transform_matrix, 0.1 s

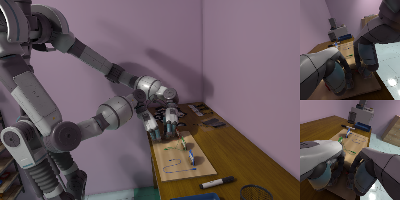R 565 63 10, 26 16 -95, 22 -97 -10, 0, tips 24 48 133, 28 68 135, 9 55 81. L 609 75 9, -25 -24 -94, -28 95 -16, 0, tips 24 -48 133, 28 -65 136, 9 -56 80. Base. Camera 622 -949 535, -8 96 -28, 99 6 -8
right matrix: 0.940 0.223 0.257 0.565 0.186 -0.969 0.162 0.063 0.285 -0.104 -0.953 0.010; gripper: 0.000; thumb: 0.024 0.048 0.133; index: 0.028 0.068 0.135; middle: 0.009 0.055 0.081
left matrix: -0.925 -0.282 -0.254 0.609 -0.223 0.946 -0.236 0.075 0.307 -0.162 -0.938 0.009; gripper: 0.000; thumb: 0.024 -0.048 0.133; index: 0.028 -0.065 0.136; middle: 0.009 -0.056 0.080
base: 0.000 0.000 0.000

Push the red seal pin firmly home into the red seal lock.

right matrix: 0.940 0.222 0.257 0.566 0.185 -0.969 0.162 0.070 0.285 -0.105 -0.953 0.009; thumb: 0.025 0.051 0.132; index: 0.028 0.065 0.134
left matrix: -0.925 -0.282 -0.255 0.610 -0.223 0.946 -0.237 0.076 0.308 -0.162 -0.938 0.009; thumb: 0.025 -0.051 0.131; index: 0.029 -0.061 0.134; middle: 0.009 -0.055 0.079
